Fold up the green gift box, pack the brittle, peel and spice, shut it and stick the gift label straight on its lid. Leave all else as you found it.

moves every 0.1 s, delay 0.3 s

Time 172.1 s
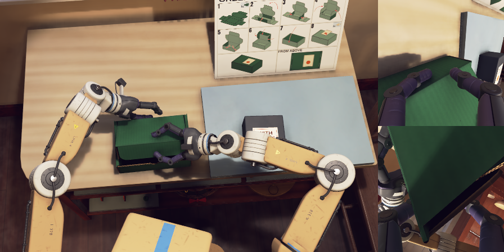C568 R478813358412545517511552415041t500472646i500529647e591773325 L474829389570571509571430508026t500522646i500478647e414777321

R500513493507500500500t500509498i500490498e502508501
R500510494499500500500t500508498
R500508494489500499500
R500504494484500498500t500504499i500495499
R500504494482500497500t500503500i500498500
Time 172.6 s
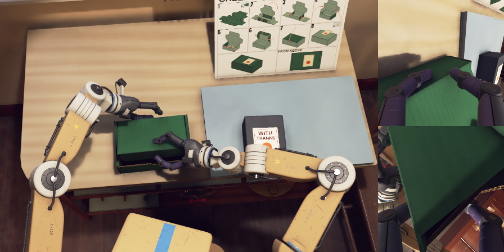C568 R479820356411539525509568427036t500473646i500526646e594779324 L474829389570571509571430508025t500522646i500480646e415777321

R500506494482500498500t500502500i500499500 Li500501500
R500510493484500498500t500501500i500501500
R500512493488500498500
R500514495491500499500t500499500i500503501 L499499497500500500500
R499512497494500499500 Li500500501
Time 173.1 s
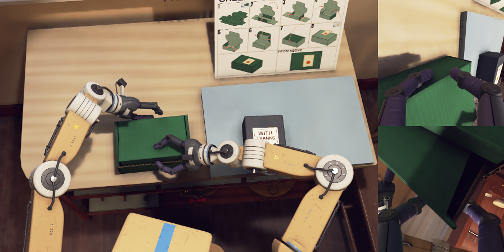C568 R479824353413547512511542410034t500474646i500524646e593778325 L474829389570571509570430508024t500522646i500481646e414777321

R499507498
R499503498t500502500 Li500499501
hold
hold
Rt500503500
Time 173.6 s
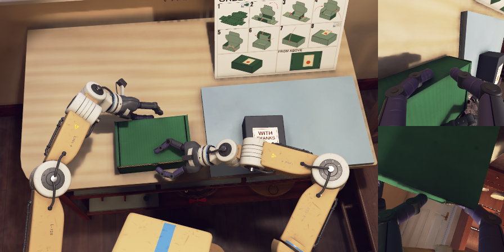C568 R479830351414550506511531406040t500471646i500527647e591781327 L474829389570571509571430508025t500522646i500480647e414777321

R499501499t500504500 Li500500499
R499494498e499493500 L491493501503500500500
R500482495t500504499 L477484507509500501500
R507473494500500498500t500502499 L467475507510500501500i500499500
R522475495500502495500t500499500 L466468499503500500500
R537480498500503493500 L471469493495496500500
R548483500500504491500 L477474489488491500500
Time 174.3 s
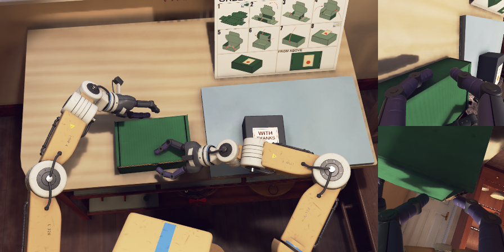C568 R480827351414550506511531406036t500474646i500527647e592778326 L470826391569571513571430504025t500522646i500480646e410775320

R553486501500504490500t500499500e526487471 L483482486482484500500
R554487501500504490500e525489470 L488489483477477500500
R553488501500504490500 L492494482474474500500
R554489501500504490500 L493496482473473500500e509496499
R554490501500504490500 L493495482474473501500e508496501
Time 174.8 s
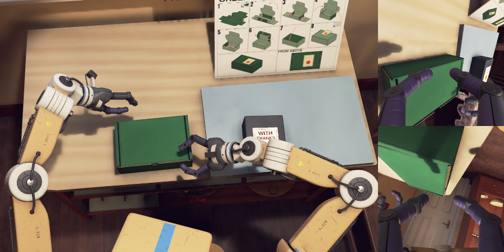C568 R501817350422561512509530405037t500473646i500527647e605770313 L455812388567573514569431523025t500522646i500480646e404766316

R555491502500504489500 L493495481474471502500e502493497
R554492501500504489500 L492495480475471502500e494492495
R554493501500505489500 L492496481475471501500e491491494
R555494501500505490500 L492496481475470502500e491490493
R554496502500503491500 L492495482477470502500e494490493
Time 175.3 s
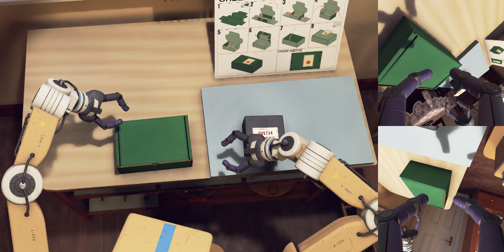C568 R532812352435574518506529405038t500472646i500527647e615769298 L451809379561579511540458582025t500522646i500479646e403762314

R542497501500502493500 L494496485482477502500e496493495
R519498500 L497498492491489501500e502497499
hold
hold
hold
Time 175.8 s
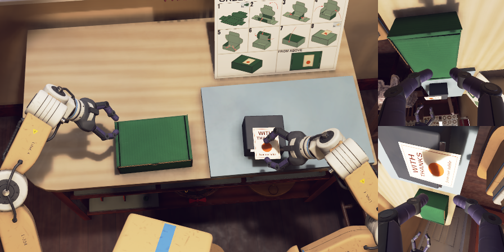C568 R560810353447582523504529404038t500472646i500527647e619770290 L447807371554584507490498600025t500522646i500479646e396756310

hold
hold
R499498499
R498498499
hold
R499498499
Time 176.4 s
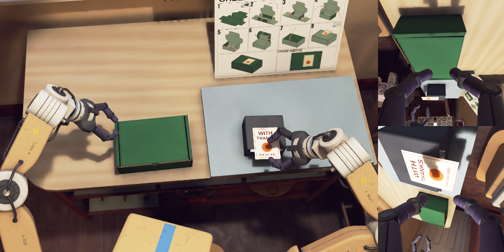C568 R561811354449583523504529404038t500472646i500527647e619769290 L447807370554584506488500599025t500522646i500479646e397756310

hold
R499500499
R499510498
R499520498500501500500
R500521498
R500518498
